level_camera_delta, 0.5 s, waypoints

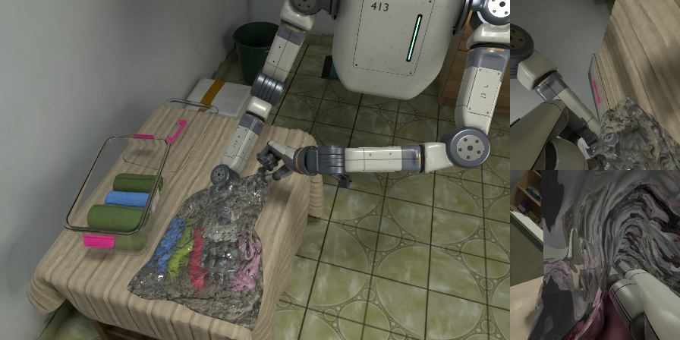R -85 943 580, -2 86 -50, -1 -50 -86, 30, tips 56 104 74, 26 143 97, 4 154 102, -17 145 97, -40 123 85. L -8 788 735, -76 64 -11, 14 0 -99, 0, tips 15 -41 122, 18 -54 124, 6 -45 62, -10 -43 56, -22 -42 51. Camera 1458, -2 72 69, 100 2 0

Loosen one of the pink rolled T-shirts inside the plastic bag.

R498501481501500501500t499500500i500500500r499499500l500500500 L505500491500500500500t502486494i502514494m500501501r500500500l501501501
